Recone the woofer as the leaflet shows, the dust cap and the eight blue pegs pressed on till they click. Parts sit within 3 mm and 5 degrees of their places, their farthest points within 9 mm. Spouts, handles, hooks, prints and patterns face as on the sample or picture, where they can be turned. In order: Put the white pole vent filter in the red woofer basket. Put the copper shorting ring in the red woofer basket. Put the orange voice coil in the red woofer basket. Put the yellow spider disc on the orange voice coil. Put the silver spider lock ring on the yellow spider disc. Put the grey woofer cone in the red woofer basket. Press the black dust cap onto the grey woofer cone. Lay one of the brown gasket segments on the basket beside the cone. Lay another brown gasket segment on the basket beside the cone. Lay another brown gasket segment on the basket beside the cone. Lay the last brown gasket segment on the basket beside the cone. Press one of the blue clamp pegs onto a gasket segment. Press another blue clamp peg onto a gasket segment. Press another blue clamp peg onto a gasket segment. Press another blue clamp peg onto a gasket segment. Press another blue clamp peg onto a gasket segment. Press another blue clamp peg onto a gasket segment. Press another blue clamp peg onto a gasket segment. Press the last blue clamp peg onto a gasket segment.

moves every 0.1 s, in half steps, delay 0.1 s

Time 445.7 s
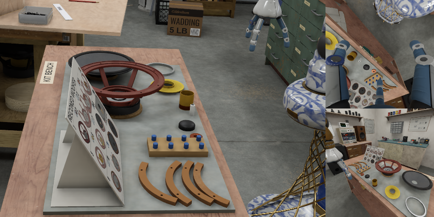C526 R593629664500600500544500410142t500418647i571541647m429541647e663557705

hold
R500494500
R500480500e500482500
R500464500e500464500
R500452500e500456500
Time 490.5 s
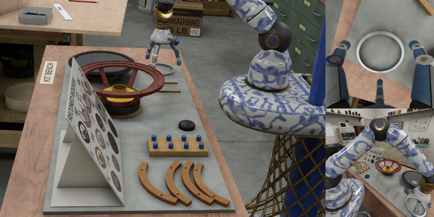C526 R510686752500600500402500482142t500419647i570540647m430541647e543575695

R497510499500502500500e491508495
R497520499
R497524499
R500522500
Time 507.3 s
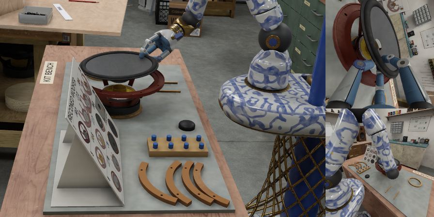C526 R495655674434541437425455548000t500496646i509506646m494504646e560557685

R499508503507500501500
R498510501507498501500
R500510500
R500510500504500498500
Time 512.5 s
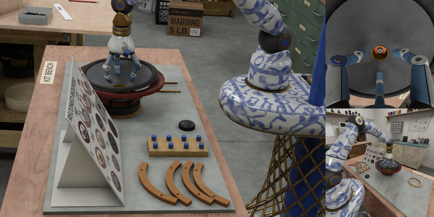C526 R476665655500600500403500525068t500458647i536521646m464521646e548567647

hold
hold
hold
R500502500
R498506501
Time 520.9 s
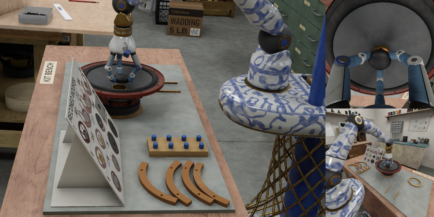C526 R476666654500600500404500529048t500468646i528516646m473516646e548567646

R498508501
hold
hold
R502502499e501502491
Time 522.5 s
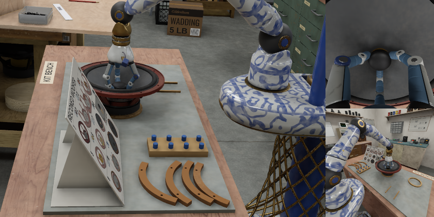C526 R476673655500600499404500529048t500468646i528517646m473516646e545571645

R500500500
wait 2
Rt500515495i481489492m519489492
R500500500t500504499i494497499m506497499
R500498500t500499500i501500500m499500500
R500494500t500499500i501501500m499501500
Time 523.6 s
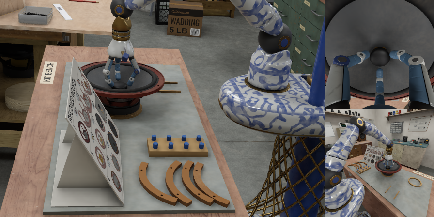C526 R476667654500600499404501529054t500464646i530518646m470518646e547569646

R519446421500504500500t500497500
R524458406500506500500i502501500
R525468399500506500500
R527474398500508500500m499500500
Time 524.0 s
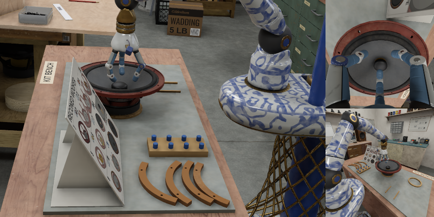C526 R480657636500600499405500532061t500461646i533520646m467519646e555564641

R527480398500508500500
R526486396500510500500
R525492394500510500500
R526500396499508498500e515518453
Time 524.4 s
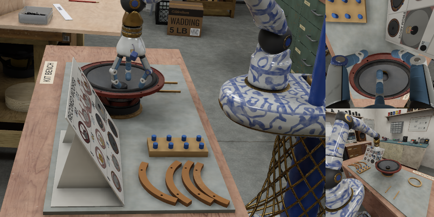C526 R487653610499600499408500539062t500461646i534520646m466519646e562564631

R527508398499508498500
R526516396500510500500
R527526398500510500500
R526536401500508500500
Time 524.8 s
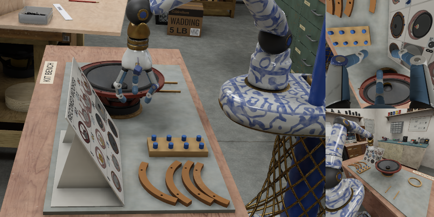C526 R492655591500600500411500545062t500461646i534520646m466519646e563568623

R525542403498508501500
R524548406498510501500
R524552408499510503500
R524554408499508503500
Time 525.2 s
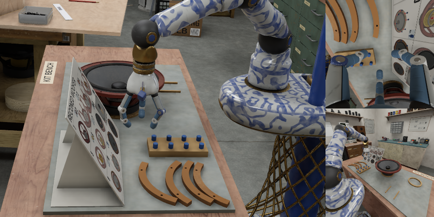C526 R498666567500600500414500552062t500461646i534520646m466519646e564581610

R523554410500508500500
R522554413500506500500
R519556416498504501500
R520556422
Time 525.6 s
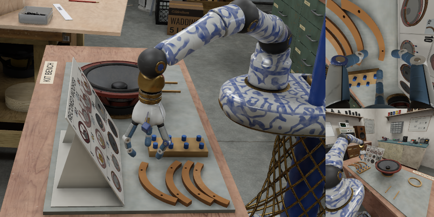C526 R503677550500600501417499555062t500461646i534520646m466519646e563593602

R513548443498502501500
R508538466
R503520486
hold
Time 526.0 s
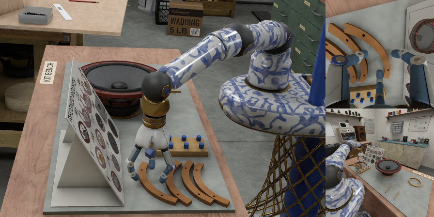C526 R506686539499600500417499556062t500461646i534520646m466519646e560610598

hold
hold
hold
R500506500t500502500i498499500m502499500
R500514500t500504500i496498500m504498500
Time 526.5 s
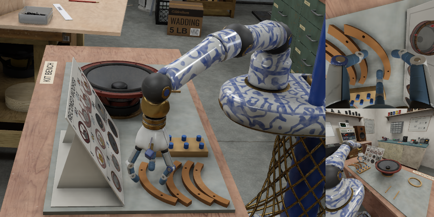C526 R505686539499600500417499556062t500461646i534520646m466519646e560609598

R500518500
R500516500t500504500i496498500m504498500
R500516500t500504500i497498500m504498500
R500514500t500502500i497498500
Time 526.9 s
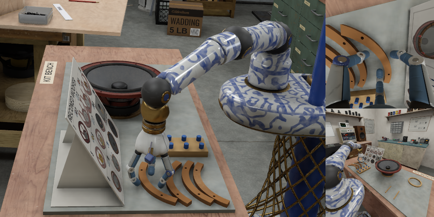C526 R505690539499600500417499556054t500465646i530518646m470517646e560611598

R500510500t500509498i488493497m512493497
Rt500501500i499499500m501499500
R501500502t500509498i490494497m510494497
Rt500497502i505503502m495503502
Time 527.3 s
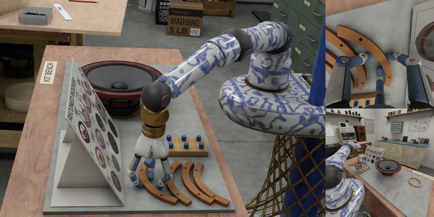C526 R505692539499600500417499556038t500471645i523513645m477513645e560613597

Rt500497501
hold
Rt500502501i498499501m502499501
Rt500509500i492495500m508495500
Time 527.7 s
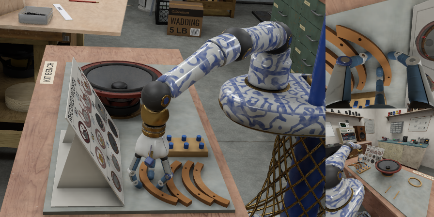C526 R505692539499600500417499556044t500469646i526515646m474515646e560612597

Rt500512500i490494500m510494500
Rt500503499i496497499m505497499
Rt500505498i493496497m507496497
Ri492495496m507497496
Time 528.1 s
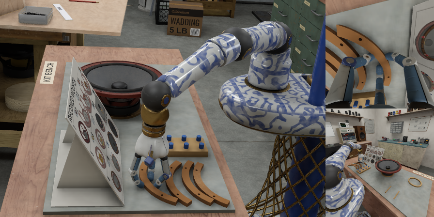C526 R505692539499600500417499556029t500478647i520512647m481510647e560612597

R500498500t500506498i491495497m508496497
R500484500
R500468504m506498498
R500448520500496500500
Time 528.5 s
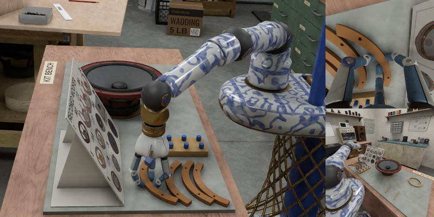C526 R505690539499600500417499556025t500479646i520511647m483508645e560610598

R501434539500492500500
R502432562500478500500e528402521
R502440579500464500500
R501452582502452499500
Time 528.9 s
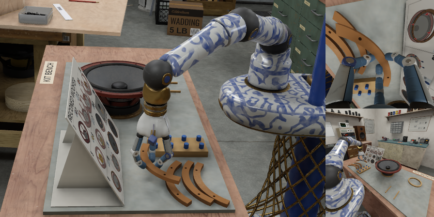C526 R505678547499600499413499549025t500479646i520511647m483508645e564595600

R501462575502446499500
R500470569502444499500
R502472566502444499500
R501474565502442499500
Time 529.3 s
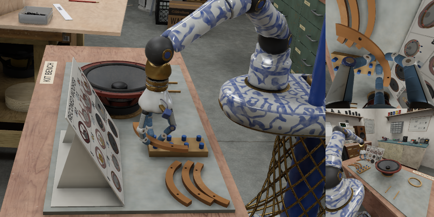C526 R506670563499600499401499513025t500479646i520511647m483508645e567578610

R501476565502444499500
R501476565502444499500
R501476565502444499500
R501478565502444499500
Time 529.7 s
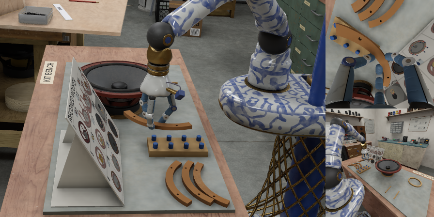C526 R506664577499600500404499471025t500479646i520511647m483508645e568568620

R501478565502444499500
R502480566501444497500
R502482566499444498500
R502484566500444500500
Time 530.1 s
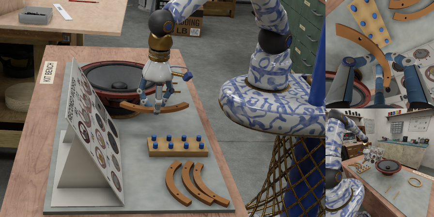C526 R506660593500600500428499430025t500479646i520511647m483508645e568559633

R502486566502444499500e509476537
R502486566502446499500e510480535
R500488567500446500500
R500490569500444500500
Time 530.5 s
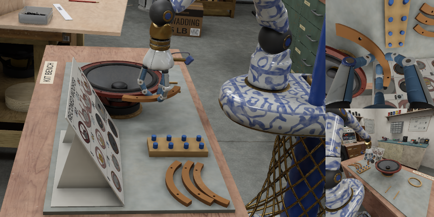C526 R507657606499600500458499409025t500479646i520511647m483508645e570555639

R502490568502444499500
R502492566502444499500
R502494566502444499500
R500496569500444500500
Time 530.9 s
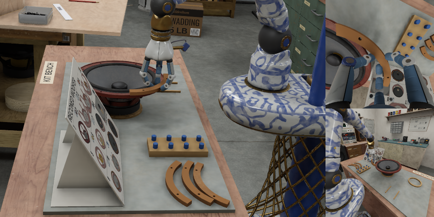C526 R507655621499600500498500400025t500479646i520511647m483508645e572551648

R501496571500444500500
R502496579500444500500
R501496591502448499500
R501500597502460499500
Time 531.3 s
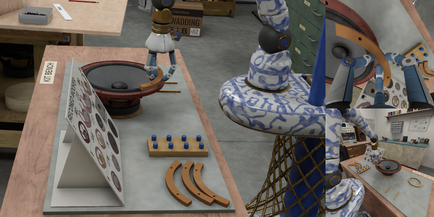C526 R507654637499600499539500408025t500479646i520511647m483508645e574549656

R502504592500474500500
R503512570500486500500
R502516547
R501510523
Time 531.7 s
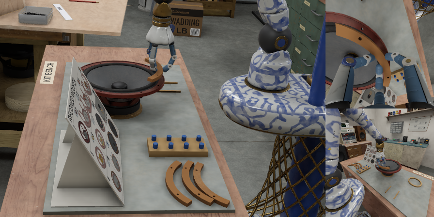C526 R507655655500600499558499419025t500479646i520511647m483508645e575548662

R499502507
hold
hold
R502504499502498495500
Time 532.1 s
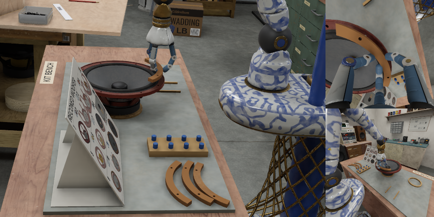C526 R507657658500600500559500419025t500479646i520511647m483508645e574548663

R504508498502496490500
R501512497
R500514500
R502516499
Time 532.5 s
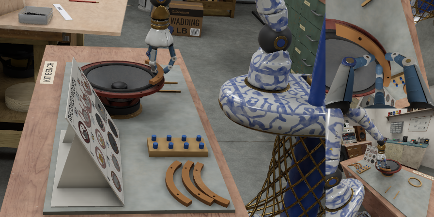C526 R508658658504600501560498420025t500479646i520511647m483508645e572549662

R500514500
hold
hold
Ri492495496
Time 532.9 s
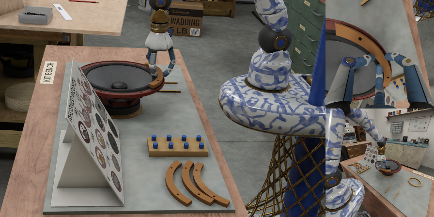C526 R508661658504600501560498420025t500480645i520511647m483508645e570550662

hold
hold
Rt500500499i496498498m502501499
Rt500493501i503502500m495505501
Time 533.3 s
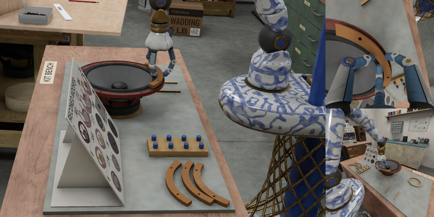C526 R508661658504600501560498420025t500480645i520511646m483508645e570550662

R500498500t500489501i507504500m490508501
R500496500t500489501i507505500m489508501
Rt500492501i506504500m491506501
R499494498t500498500i503502500m496502500
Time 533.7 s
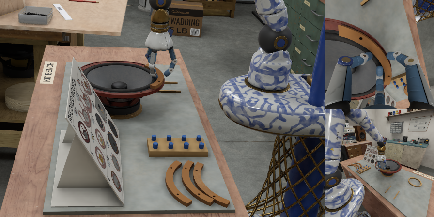C526 R508661658504600501560498420041t500470646i525514646m476514646e570549662

R500482496m499500500
R503472486t500501500
R507472454500502500500
R508480421500504500500m501500500
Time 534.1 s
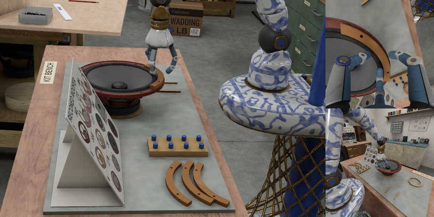C526 R508656656504600501560498420048t500468646i528516647m472516646e573548661

R511492400500512500500
R512502393500520500500
R511506391501528502500e495508457
R511508391501534502500
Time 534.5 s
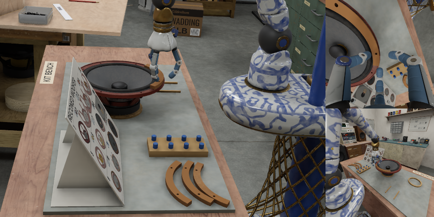C526 R511655634503600501550499414047t500469646i528516647m473516646e573549654

R514512392501536502500
R513516395500536500500
R512518393498536501500
R512522393499536503500
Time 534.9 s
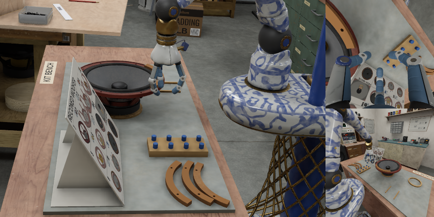C526 R513658611503600501526500403047t500469646i528516647m473516646e570553643

R513526395499536503500
R512530398499536503500
R510534398499536503500
R510538398499536503500e497544430
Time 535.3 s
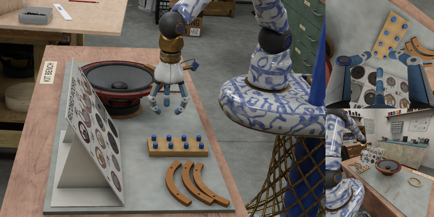C526 R516663591502600501502501400047t500469646i528516647m473516646e568558634

R512540400499536503500
R513542401499534503500
R511544402499532503500
R508546404499528503500
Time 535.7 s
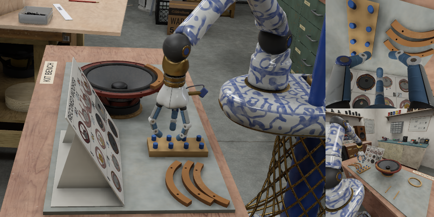C526 R518672569501600501476501403047t500469646i528516647m473516646e568569618

R509546407496520502500
R508546414496512502500
R506542437498506501500
R502534462
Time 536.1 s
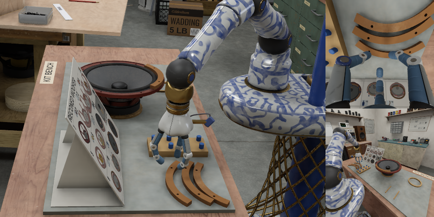C526 R521682548500600501461501408047t500469646i528516647m473516646e567584605

R500518485
hold
R500500500
hold
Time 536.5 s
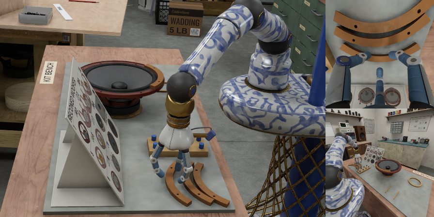C526 R521686543500600500460500408047t500469646i528516647m473516646e566590602

R500502500
R501510502
R499520503
R498524501498500501500
R499522498
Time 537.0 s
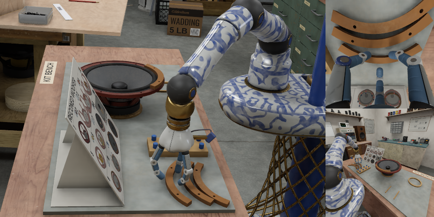C526 R521689543500600500460500408047t500469646i528516647m473516646e566591602

R500514500
hold
hold
Rt500502500i498499500m502499500
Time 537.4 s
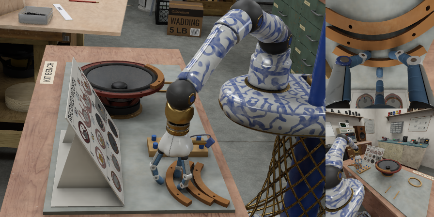C526 R521692543499600499460499408047t500469646i528516646m473516646e565592601

Rt500508500i493496500m507496500
Rt500511500i490494500m510494500
Rt500511500i490494500m509494500
Rt500503499i496498499m504498499
Rt500504498i494497497m507496497
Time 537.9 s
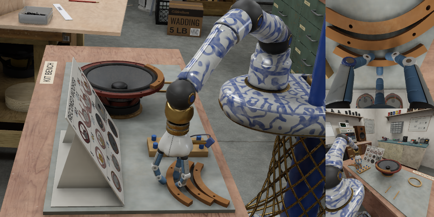C526 R521692543499600499460499408029t500479647i520511647m480512647e565592601

R500498500i494497496m507496496
R500484500t500506498i493496497m509495497
R497468503
R485452521
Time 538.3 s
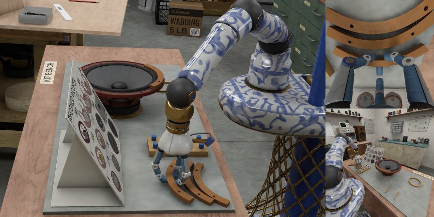C526 R521690543499600499460499408026t500480646i518509645m481511646e565592601

R470440543
R456436561
R449438571
R445440577
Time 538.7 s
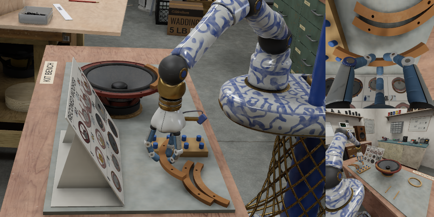C526 R512676555499600499460498408025t500481645i517508645m481512647e563580610

R445442577e489462541
R445444577
R445446577
R443446578
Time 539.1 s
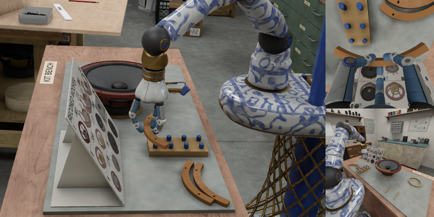C526 R502665570499600499460499408025t500481645i517508645m481512647e561574618

R444446579501500502500
R442452580
R441458583
R439464584
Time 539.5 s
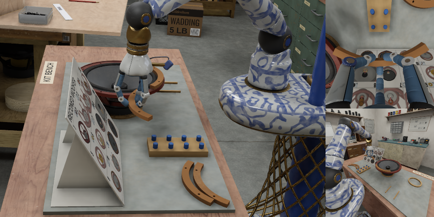C526 R489654587498600499460498408025t500481645i517508645m481512647e558569627

R438472584
R436480587
R437488589
R437496589501500502500
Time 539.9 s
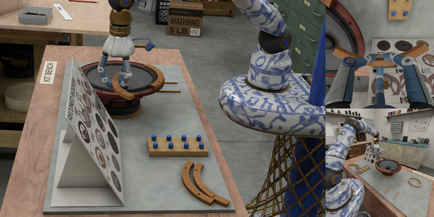C526 R474648608499600499460499408025t500481645i517508645m481512647e549570637

R437504589
R435508588
R435510590
R437512589
